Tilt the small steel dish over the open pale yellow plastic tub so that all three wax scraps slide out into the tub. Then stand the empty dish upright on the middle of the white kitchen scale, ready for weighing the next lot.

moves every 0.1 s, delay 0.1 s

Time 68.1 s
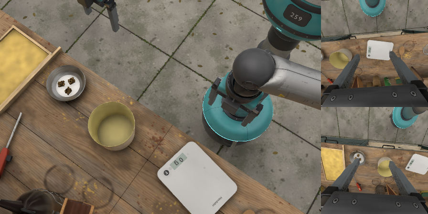C571 R460690376500600500582500442080e496632433 L538690312500600500582500442080e603642299

hold
R498503500
R496509501499499501500
R493515502496497503500
R491518502493494505500
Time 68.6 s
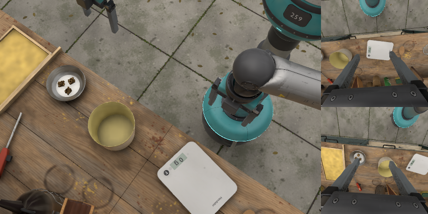C571 R459693376499600499582501443080e496633433 L538690312500600500582500442080e603642299

R490519501492492508500
R489520500491490510500
R488522500491488511500
R488524501491488511460
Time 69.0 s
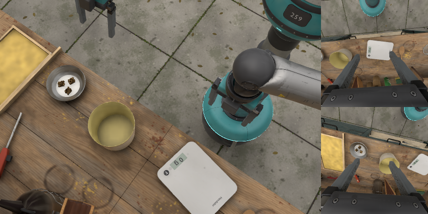C571 R454702376487598485589505455080e495643442 L538690312500600500582500442080e603642299

R487525501493487512460
R487526500495486512460
R487528501498486512467
R486531503500487512500
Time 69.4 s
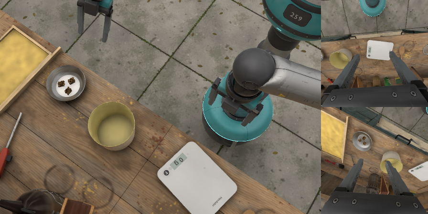C571 R449713376475593472595517473056e495670451 L538690312500600500582500442080e603642299

R486532504502486511500
R486532503504485510500
R487533503506485509500
R488533503507486508500e500500500
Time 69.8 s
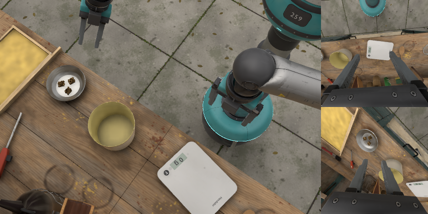C571 R442727378467589469594533495037e499685452 L538690312500600500582500442080e603642299

R488532503508485506500e497495498
R488530503509485505500e496499494
R489530503509485505500e497507491
R490531502509485505500
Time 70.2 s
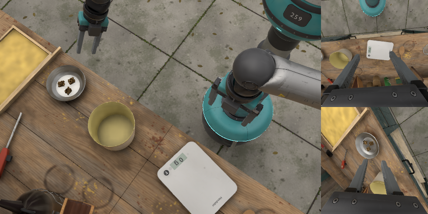C571 R437741379466590473589540521037e498685450 L538690312500600500582500442080e603642299

R491531502509485504500
R491530501508485503500
R492530500506487503500
R493530499504490503500
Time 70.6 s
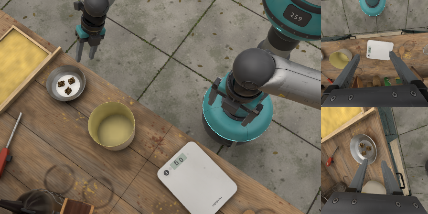C571 R433754380467591477579540545037e497691445 L537690312500600500582500442080e603642299

R495525499502494502500
R496517498
R498508499
R500503500
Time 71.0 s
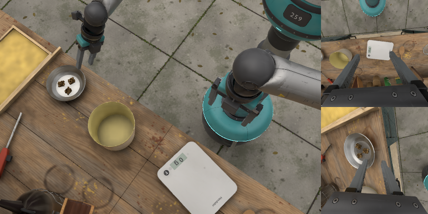C571 R431764379466591477575541552037e498697441 L537690312500600500582500442080e603642299

hold
R500500500
hold
R499503499
R497508497
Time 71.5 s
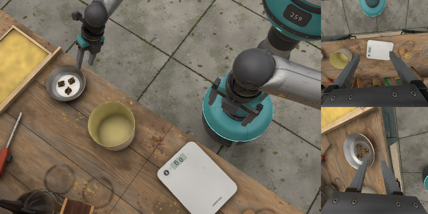C571 R431764379466591477575541552037e498698440 L538690312500600500582500442080e603642299

R494514495
R492520493
R492522492
R493519493500500500464
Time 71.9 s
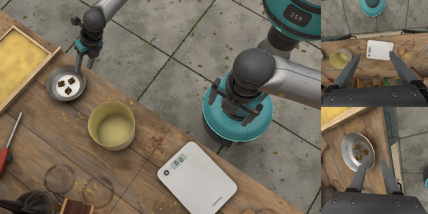C571 R429770377467591477575541552037e499702435 L538690312500600500582500442080e603642299

R495514496
R496509498
R498505499
hold
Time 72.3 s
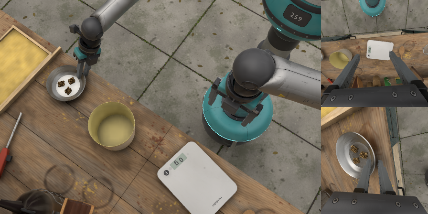C571 R426777375467591477575541552013e499705428 L538690312500600500582500442080e603642299

hold
hold
R500495501
R500488501
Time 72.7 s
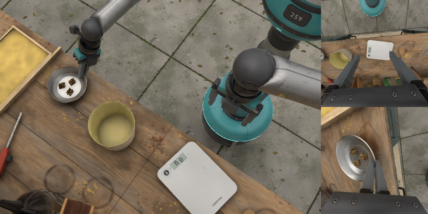C571 R426777375467591476575541552004e499705428 L538690312500600500582500442080e603642299

R499475500500499500500
R500465500500497500500
R499454500500494500500
R501448498500492500500
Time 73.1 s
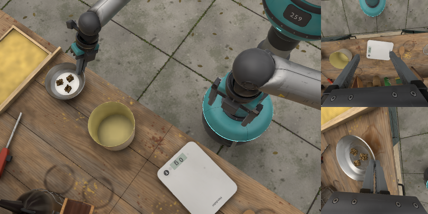C571 R426767375467591476574540554004e497701432 L538690312500600500582500442080e603642299

R508449491500490501500
R516455482502490502500
R523470475506490506500
R526484470510490510500
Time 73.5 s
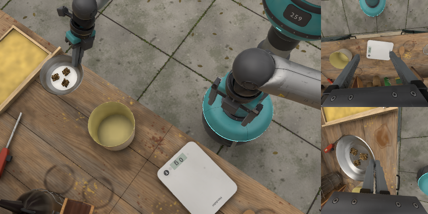C571 R429746371469591473565541564004e494692437 L538690312500600500582500442080e603642299

R527493468510491512500
R526496468509492512500
R524499472508493510500
R520500476505495508500
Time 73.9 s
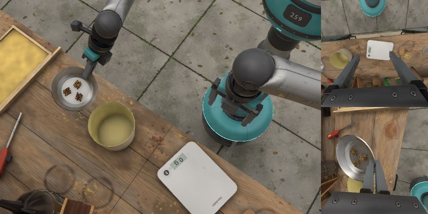C571 R441741358457589482549539578004e494695430 L537690312500600500582500442080e603642299

R515500483503497505500
R509500490
R504500495500499500500
hold
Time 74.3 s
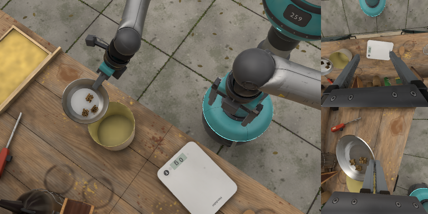C571 R448741350451586485542538583004e494699424 L538690312500600500582500442080e603642299

hold
R500500500
hold
R499500500501499502500
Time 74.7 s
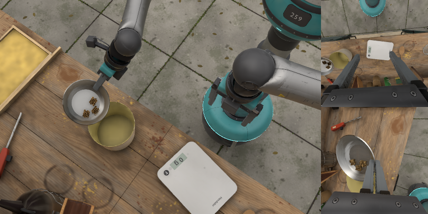C571 R448741350451586485541538583004e494699424 L538690312500600500582500442080e603642299

R498499499502498504500
R497497498504496507500
R496497497506495509500
R496496496507494512500
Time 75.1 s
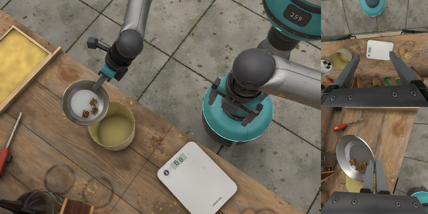C571 R447741349447583486536537585004e494699423 L538690312500600500582500442080e603642299

R496496496508493514500
R497497495508493515500
R498497495507493515500
R500497495507493515500
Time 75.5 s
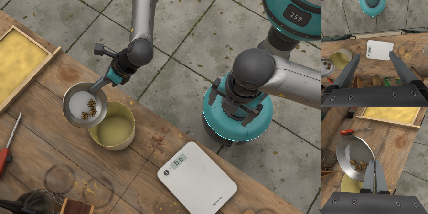C571 R445739348432573490521532592004e494700421 L538690312500600500582500442080e603642299

R501497495507494516500
R502496495507495517500
R503496496506495516500
R504496495506495516500
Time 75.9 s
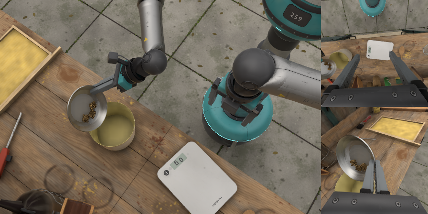C571 R445738345417556490505525597004e496702419 L538690312500600500582500442080e603642299

R505496496506496517500
R506495496506496517500
R507495495505496517500
R508494496505497518500
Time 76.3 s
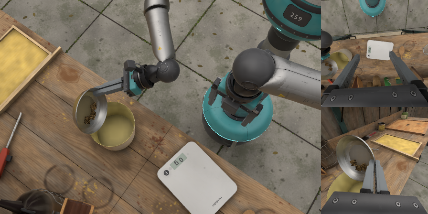C571 R448736343407535488493515599004e497706417 L538690312500600500582500442080e603642299

R509495496505498518500
R509496497505498517500
R510497497505498517500
R509497497504499515500
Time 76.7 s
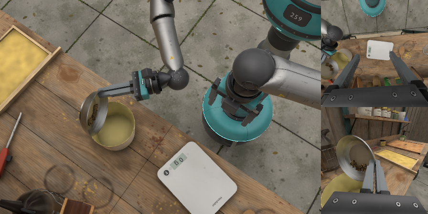C571 R451734341401510486487504599004e500710414 L538690312500600500582500442080e603642299

R509498497503499513500
R507498498503499511500
R505499499502500509500
R503499499501500506500
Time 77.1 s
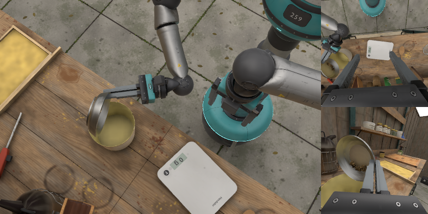C571 R455733340402490485485495599004e503713411 L538690312500600500582500442080e603642299

R503500499501500503500
hold
R500500500500500501500
hold
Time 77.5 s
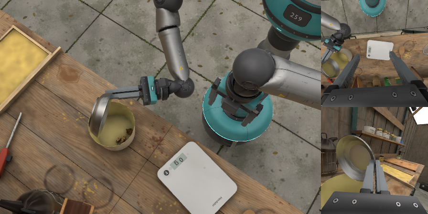C571 R457733340402485485486493599004e504714410 L538690312500600500582500442080e603642299

hold
R505498497500500499500
R510495494499499498500
R515495489498496495500
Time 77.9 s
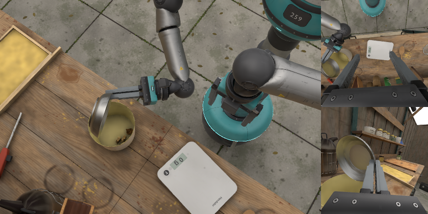C571 R457733340402485484485493599004e504714409 L537690312500600500582500442080e603642299

R518496486498493491500
R518498485497491488500
R516501486497490486500
R515503486498489485500
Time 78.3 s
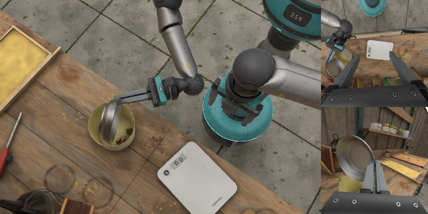C571 R464731334403497476476499597004e503713410 L538690312500600500582500442080e603642299

R515504486499489485500
R515505486499490485500
R515506486500490484500
R515506485500490484500
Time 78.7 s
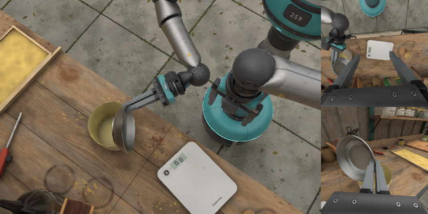C571 R471733328410518460461508592004e501711414 L538690312500600500582500442080e603642299

R515507485501490485500
R515508485502490485500
R516509485502490485500
R516510485502490485500
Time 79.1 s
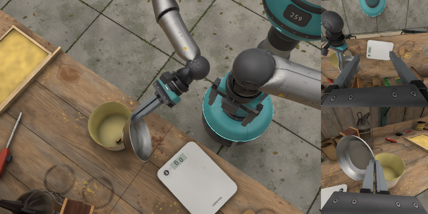C571 R477736321424539448451517585004e499708415 L538690312500600500582500442080e603642299

R516509485503489485500
R516510485504489485500
R516510485505490485500
R516511485505490485500
